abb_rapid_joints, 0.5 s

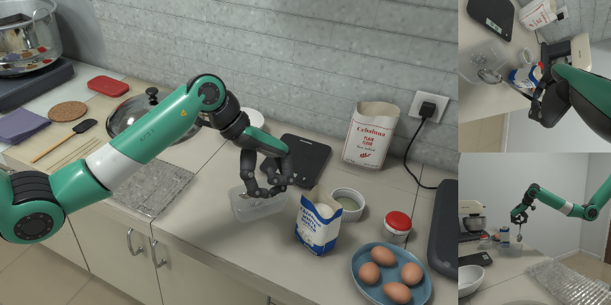R joints 30 31 85 -31 -84 -12, 607 -452 185, -42 -40 -82, 79 -60 -11, 0, tips 25 43 133, 28 67 135, 9 55 88. Camera 79 -635 754, 68 37 -63, 48 -87 1
MoveAbsJ [30.1,31.0,84.7,-31.2,-83.8,-12.2], vmax, fine, tool0;
g_MoveTo 0.0;
Set_thumb [24.7,43.3,133.5];
Set_index [28.0,67.2,135.4];
Set_middle [8.5,54.5,87.6];

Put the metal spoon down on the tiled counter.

MoveAbsJ [42.3,25.1,89.7,1.2,-80.4,-28.8], vmax, fine, tool0;
g_MoveTo 0.3;
Set_thumb [25.6,46.9,131.6];
Set_index [27.7,64.7,134.7];
Set_middle [8.5,54.5,87.9];
